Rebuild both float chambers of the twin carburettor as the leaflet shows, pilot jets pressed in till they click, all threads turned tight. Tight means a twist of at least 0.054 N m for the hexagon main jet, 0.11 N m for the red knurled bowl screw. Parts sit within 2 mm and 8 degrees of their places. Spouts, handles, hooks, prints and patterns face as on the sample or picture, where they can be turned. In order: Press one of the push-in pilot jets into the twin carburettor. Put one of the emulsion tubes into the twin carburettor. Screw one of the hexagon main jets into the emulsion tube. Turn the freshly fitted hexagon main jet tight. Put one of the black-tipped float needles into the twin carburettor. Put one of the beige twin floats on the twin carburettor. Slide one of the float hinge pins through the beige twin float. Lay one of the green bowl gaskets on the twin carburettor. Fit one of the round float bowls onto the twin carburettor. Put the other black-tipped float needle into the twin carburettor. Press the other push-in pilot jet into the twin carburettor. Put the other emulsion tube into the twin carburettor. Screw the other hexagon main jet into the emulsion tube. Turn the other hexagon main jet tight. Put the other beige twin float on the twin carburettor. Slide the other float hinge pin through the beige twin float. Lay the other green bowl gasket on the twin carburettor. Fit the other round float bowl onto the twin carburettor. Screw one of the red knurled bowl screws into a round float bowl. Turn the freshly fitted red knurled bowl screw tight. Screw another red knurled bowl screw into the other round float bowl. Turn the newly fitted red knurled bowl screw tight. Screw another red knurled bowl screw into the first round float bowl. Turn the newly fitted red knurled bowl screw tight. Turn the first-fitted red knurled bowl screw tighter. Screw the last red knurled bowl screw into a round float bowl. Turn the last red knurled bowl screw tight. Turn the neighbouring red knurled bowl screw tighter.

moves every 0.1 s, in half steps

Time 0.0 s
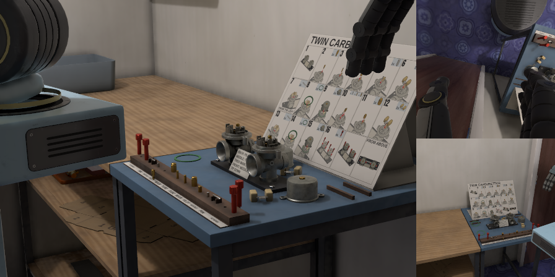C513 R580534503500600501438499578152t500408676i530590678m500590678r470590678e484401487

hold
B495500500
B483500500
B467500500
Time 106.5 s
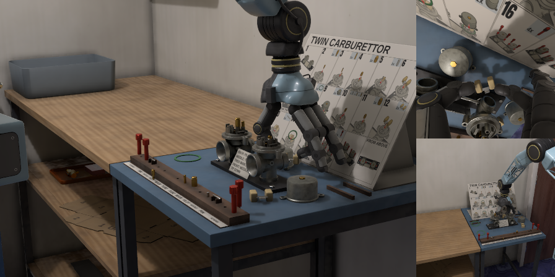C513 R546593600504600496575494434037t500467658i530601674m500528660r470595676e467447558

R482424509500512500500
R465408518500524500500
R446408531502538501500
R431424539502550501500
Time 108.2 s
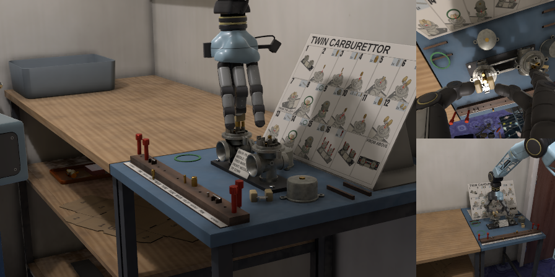C513 R518574616501600496515496401037t500467658i530600675m500528660r470595676e441436564

R503524499
R500518500
R500516500
R500510500
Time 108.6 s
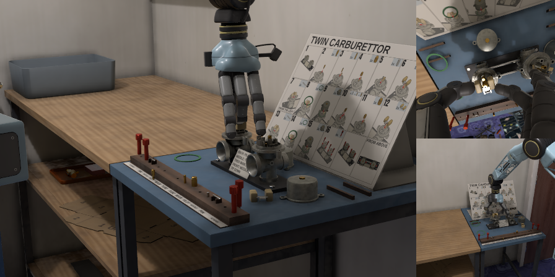C513 R519578616501600496515496401037t500467658i530600675m500528660r470595676e442438565

R498508499
hold
hold
hold
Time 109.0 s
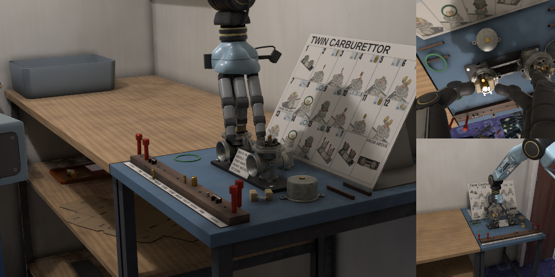C513 R519579616502600496515496401037t500467658i530600675m500528660r470595676e442438565

R498502499
R496502499
hold
hold
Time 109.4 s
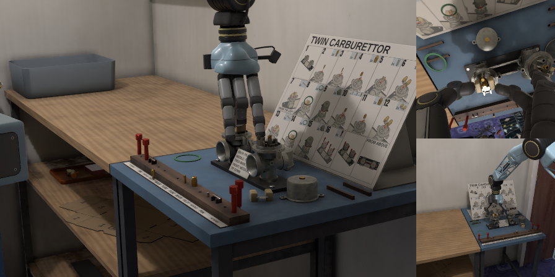C513 R518579615502600496515496401037t500467658i530600675m500528660r470595676e441438565

R502502501
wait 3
R499500502t500503499m500495499
R499498502t500501500m500499500
R500490500t500499500m500501500
R500484500
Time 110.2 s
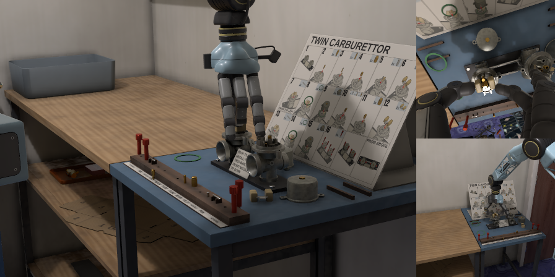C513 R518578616501600496515496401037t500468658i530600675m500528661r470595676e441438565

R500486500t500498500m500501500
Rt500496500i500508495m500504500r500510495
Ri500515491m500505500r500517491
Ri500519487r500519489
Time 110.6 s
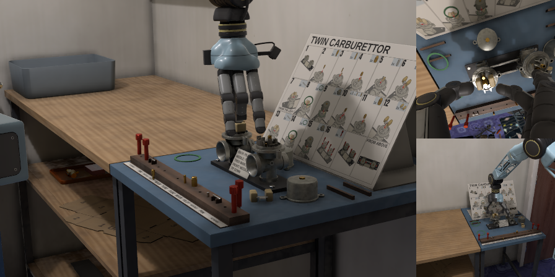C513 R518577616502600496515496401043t500465658i530607671m500531660r470604672e441437565

Rt500499500r500515489
R496492499498496499500t500502500i500511491m500495500r500515488
R490482499498488499500t500506500m500491499
R466474500498460499500t500509500m500488499
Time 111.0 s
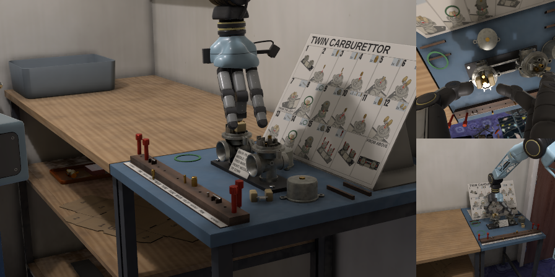C513 R518576616502600495517495402043t500465658i530619662m500531660r470621660e440436564

R435472500498424499500t500510500m500488500r500502498
R408480500496394499500t500511500m500495500
R395492500495382496500t500509500m500495500
R395510500495378496500t500497499i500501499m500498499
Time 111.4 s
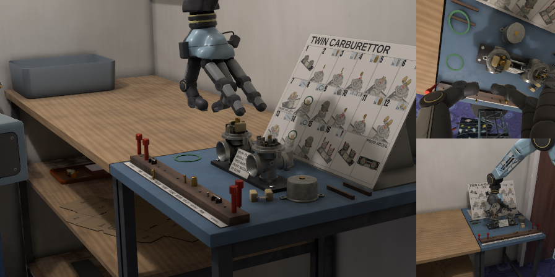C513 R502571616506600496574493433019t500477658i530623658m500520660r470625657e434426556

R395522500496378494500t500498499i500499501m500494498r500496504
R397538500496380494500t500499500i500501499m500498500r500500501
R399554499497384495500t500505501i500502498
R414572500499400496500t500506500r500501499
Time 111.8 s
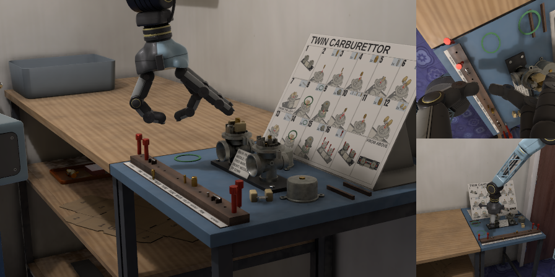C513 R481578616512599501599488510016t500476658i530623659m500516659r470624658e431421552

R437580499501428498500t500502499i500502498m500499500
R463574498500456500500t500502498i500500499m500496498r500499501
R484556499500480500500t500502500i500502498m500500501r500502498
R496530499t500502500m500499500r500501499
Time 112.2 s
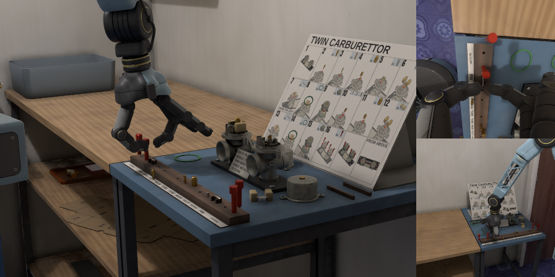C513 R472592616512599506588487546011t500480657i530620661m500514659r470623659e434426556

R500512500i500503497m500502501r500502498
Ri500505496r500503497
hold
hold
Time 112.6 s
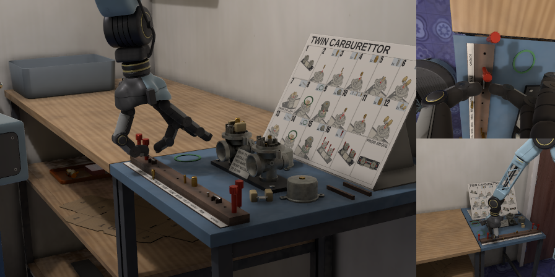C513 R472594616512599506588487546012t500481657i530621660m500516660r470622659e434427557

R501508496i500504496
R502518494
R501522496
R500518500i500504496
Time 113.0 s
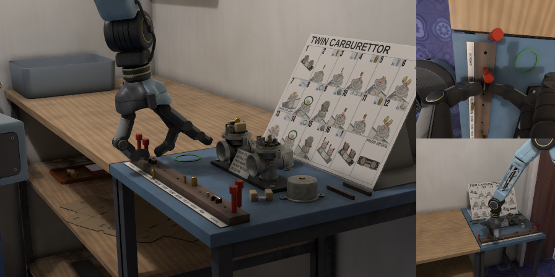C513 R472597615512599506588487545012t500481657i530622660m500516660r470622659e435428558

R500510500i500503497
hold
hold
Rt500502500m500498500r500503498
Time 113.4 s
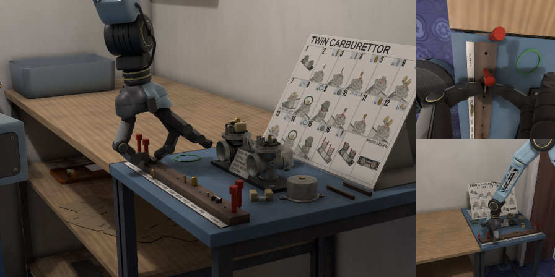C513 R472598615512599506588487545012t500481657i530621660m500516660r470622659e435429559

Rt500505500m500495500
hold
Rt500504500m500495500
Rt500499500m500495500
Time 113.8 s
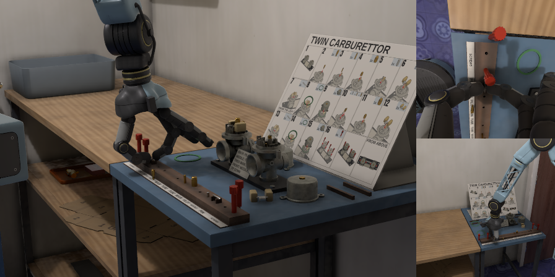C513 R472598615512599506588487545003t500484658i530621660m500511660r470624657e435429559

Rt500499500m500498500
Rt500502499i500503497m500498498r500499501
Rt500507497i500499500m500492495r500494505
Rt500510495i500496503m500488492r500493506
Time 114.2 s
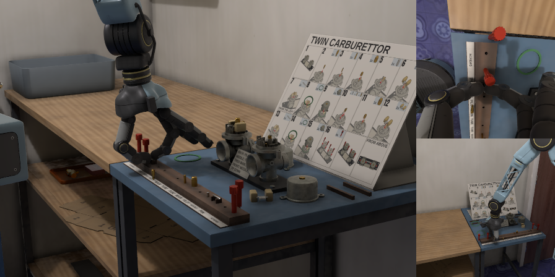C513 R472598615512599506588487545000t500484658i530618663m500507658r470622659e435429559

R502498501t500510494i500494505m500488493r500492506
R502496501t500510494i500495504r500492506
R502494501i500496502m500488493r500492506
R502488501t500511494i500497502m500488493r500492505
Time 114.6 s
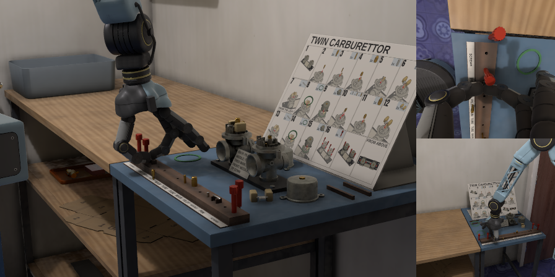C513 R472598615512599506588487545000t500485658i530611668m500504657r470613666e435429559

R502482501t500511494i500498501m500490494r500492505
R504480501i500494503m500490494r500492505
R501488498t500506498i500495503m500491494r500492505
Rt500503499m500494496r500493504
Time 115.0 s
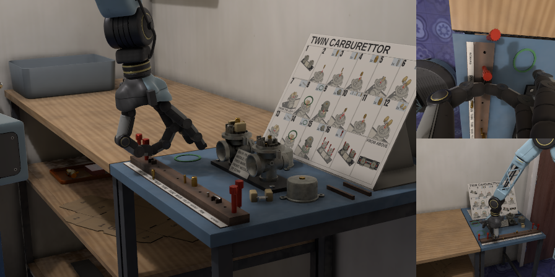C513 R472594615512599506588487545000t500489657i530605672m500505659r470604672e435427557

Rt500501501i500499500m500497498r500501500
Ri500504497r500507496
Ri500506496m500496497r500509494
R501500496503500497500i500508495r500508495
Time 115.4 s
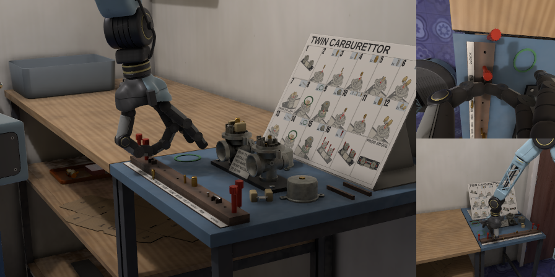C513 R472594615512599506588487545000t500489657i530608669m500505659r470608669e434427557

R503498490506500487500r500506496e470492501
R502498486510500482500i500504497m500495496e443492507
R500498485511500478500t500500501r500502498e422494515
R501498484511500478500e407500520
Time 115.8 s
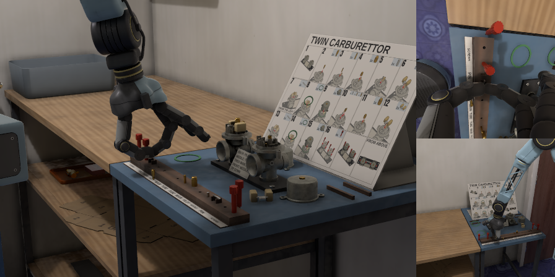C513 R473594613523596513586473544000t500489657i530613666m500505659r470613666e426426558

R503502484510500482500
R506512481506500489500
R510520482
R507520490t500501500i500499501m500493495r500499501
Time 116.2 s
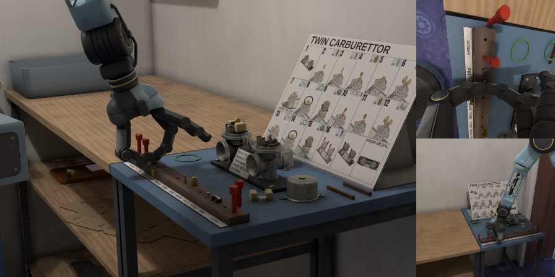C513 R474596610529594516584467543000t500488658i530613666m500505659r470613665e416427562

R500514500i500497502m500492494r500497502
R495506509t500502499i500496503m500492493r500496503
R494500513i500496503m500491492r500496503
R494498513t500504499i500496503m500489493r500496503
